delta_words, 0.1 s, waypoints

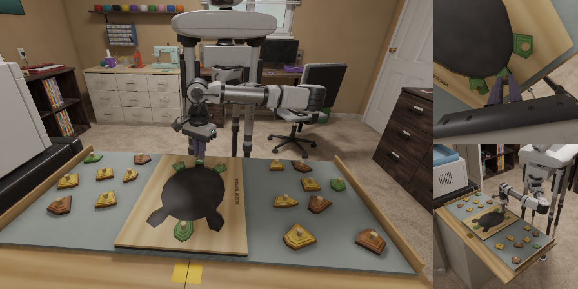R -56 387 631, -1 100 1, -83 -1 56, 13. Base. Camera 449, 0 48 88, 100 -1 0

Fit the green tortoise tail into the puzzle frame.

R down 2 tipaway 0 close 13 B500500500
